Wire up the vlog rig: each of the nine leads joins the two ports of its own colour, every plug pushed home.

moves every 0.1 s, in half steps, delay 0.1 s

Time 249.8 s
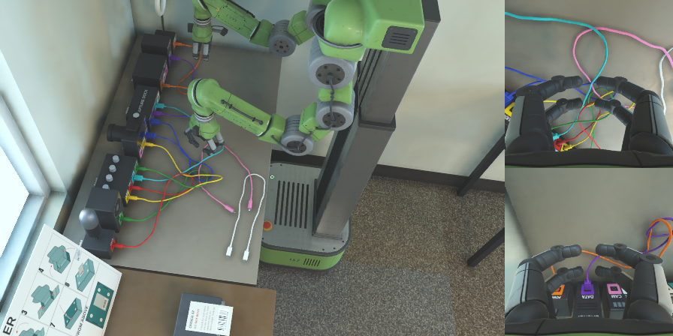C555 R478816600500600499490499401018t518483631i518517630m482517631r482484631e549776578 L488815488499600500585500448017t518517631i518484631m482483631r482517631e559780473

R556500580 L621504492501452497500
R537500554502500499500 L619510477501452497500
R519502527 L605520464499460498500
L586530457499472498500
R502500499 L554530465500484500500
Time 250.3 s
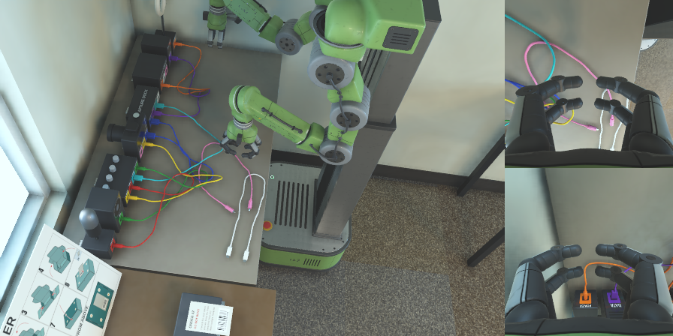C555 R487816612500600499490499401018t518483631i518517630m482517631r482484631e553777581 L514818483500600500598500480017t518517631i518484631m482483631r482517631e582781468

L527522477
L509510490
hold
hold
L502500499
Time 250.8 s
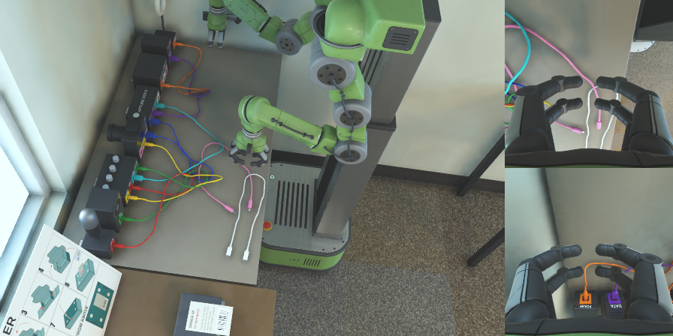C555 R487816612500600500490500401018t518483631i518517630m482517631r482484631e553776580 L519822479500600500599500485017t518517631i518484631m482483631r482517631e593779468

hold
B498509500
B494523500
B490539500
R503492488503500501500 B488548501
B487551501
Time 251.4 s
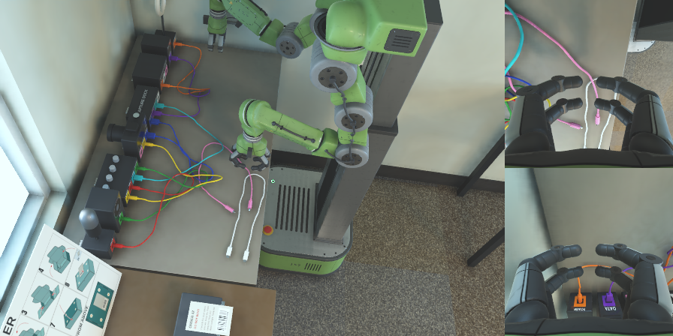C555 R488817602500600499490499401018t518483631i518517630m482517631r482484631e555777567 L520822469500600499599500485017t518517631i518484631m482483631r482517631e595779455

R502496495 L502500495502500499500 B489545501
B492531501
B497514500
hold
hold
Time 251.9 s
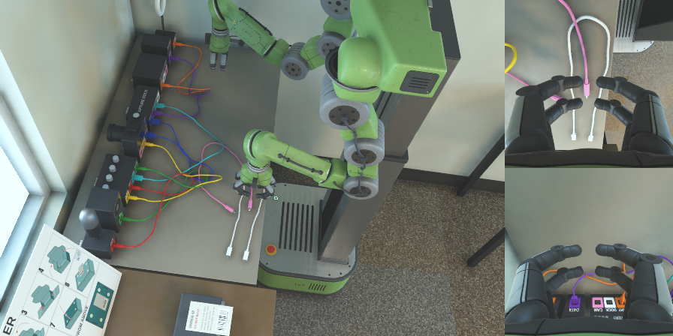C555 R491815583500600501490501401017t518483631i518517630m482517631r482484631e557777553 L523822450500600501599500485017t518517631i518484631m482483631r482517631e596779440

hold
hold
hold
hold
hold
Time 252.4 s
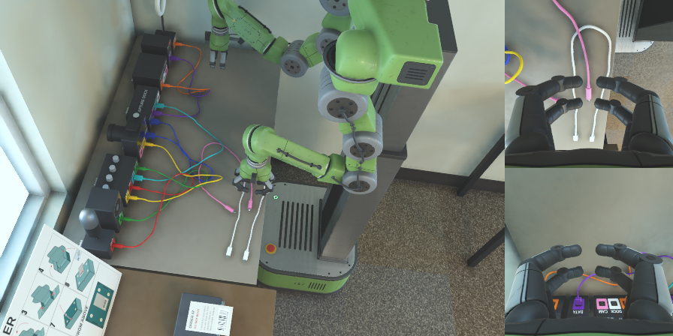C555 R490816584500600500490500401017t518483631i518517630m482517631r482484631e557777553 L523822451500600500599500485017t518517631i518484631m482483631r482517631e596779441

hold
hold
hold
L500506496t500501500i500498500m500498500r500502500
L500514491500498500500
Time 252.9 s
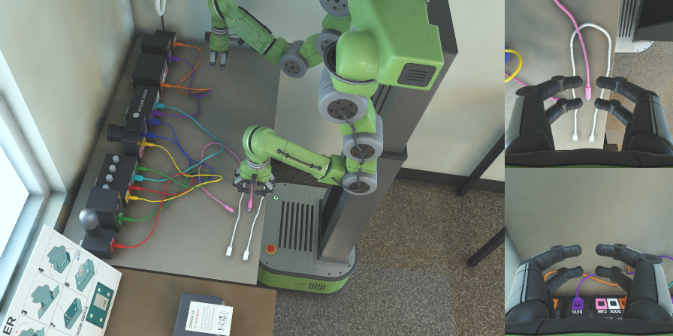C555 R490816585500600500490500401017t518483631i518517630m482517631r482484631e557777553 L522822452500600500599500485017t518517631i518484631m482483631r482517631e596779441

L500528489500496500500
L500540489500496500500
L499548494
L501546497501498502500
L502534499
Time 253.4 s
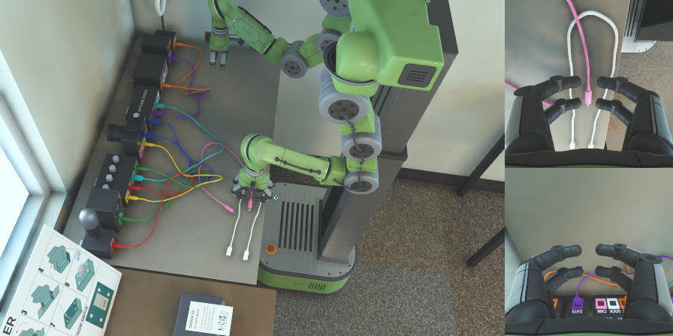C555 R490816585500600500490500401017t518483631i518517630m482517631r482484631e557777553 L522830450501600500599499487020t518518631i518482631m482482631r482518631e597779442

L502522499
hold
L502504499
hold
L502502499
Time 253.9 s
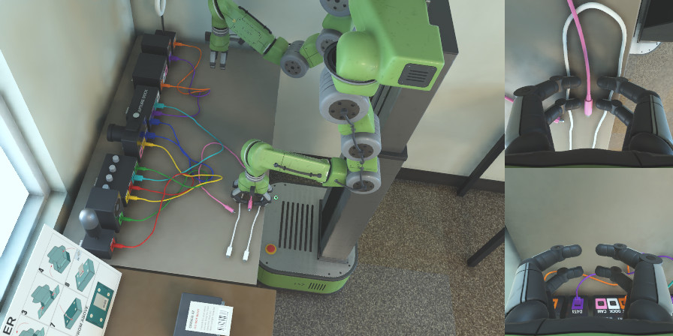C555 R490816585500600500490500401017t518483631i518517630m482517631r482484631e557777553 L522835450500600500599500488020t518518631i518482630m482482630r482518630e599779442

Lt500497500i500503500m500503500r500497500
Lt500495500i500505500m500505500r500495500
L502504499t500495500
Li500505500m500505500r500495500
Lt500497500i500505500m500505500r500495500
Li500505500m500505500
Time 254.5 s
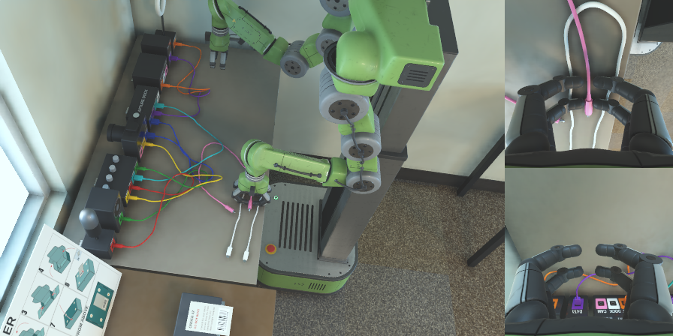C555 R490816585500600500490500401017t518483631i518517630m482517631r482484631e557777553 L522835450500600501599501488010t518512630i518486630m482487630r482514630e599779442

Lt500497500i500505500m500499500r500501500
Lt500497500i500505500m500499500r500501500
Lt500496500i500505500
Li500505500
L504504498t500496500i500501500
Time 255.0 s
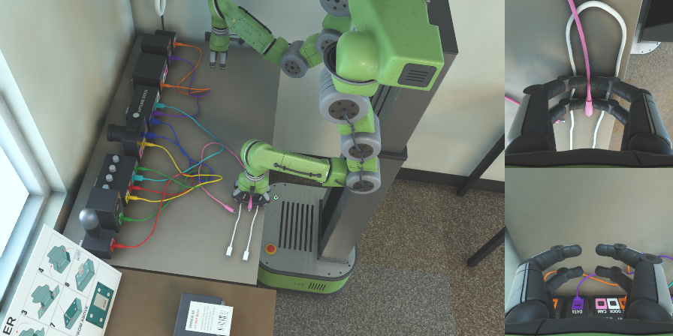C555 R490816585500600500490500401017t518483631i518517630m482517631r482484631e557777553 L522835450499600501599501488001t518508631i518491631m482487630r482514630e598779442

Lt500496500
Lt500496500
Lt500498500i500501500
Lt500493494i500514492m500513493r500487493
Lt500485487i500525481m500525482r500476483
